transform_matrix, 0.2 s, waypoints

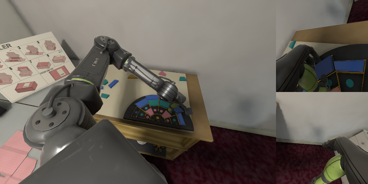R 520 -206 256, 0 0 -100, 100 0 0, 96, tips 15 -12 123, 21 106 124, 4 106 125, -13 107 122, -28 104 102. L 453 132 31, -1 1 -100, -98 20 1, 20, tips 16 -22 107, 17 -70 108, 6 -45 62, -10 -43 56, -22 -42 51. Base. Head 44 49. Camera 78 55 538, 47 46 -75, 70 -72 0
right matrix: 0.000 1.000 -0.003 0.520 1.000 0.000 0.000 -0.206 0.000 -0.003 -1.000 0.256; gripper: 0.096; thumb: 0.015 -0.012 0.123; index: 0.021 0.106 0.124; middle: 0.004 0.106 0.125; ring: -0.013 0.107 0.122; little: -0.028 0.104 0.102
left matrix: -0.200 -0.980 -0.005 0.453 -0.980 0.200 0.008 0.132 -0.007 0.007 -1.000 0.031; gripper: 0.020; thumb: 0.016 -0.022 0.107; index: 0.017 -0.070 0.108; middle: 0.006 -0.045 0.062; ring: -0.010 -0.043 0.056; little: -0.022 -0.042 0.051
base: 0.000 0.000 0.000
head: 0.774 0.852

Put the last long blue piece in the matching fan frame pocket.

right matrix: 0.000 1.000 -0.001 0.520 1.000 0.000 0.000 -0.206 0.000 -0.001 -1.000 0.256
left matrix: -0.200 -0.980 -0.005 0.453 -0.980 0.200 0.008 0.132 -0.006 0.007 -1.000 0.029; gripper: 0.018; thumb: 0.016 -0.023 0.106; index: 0.017 -0.070 0.107; little: -0.022 -0.042 0.050
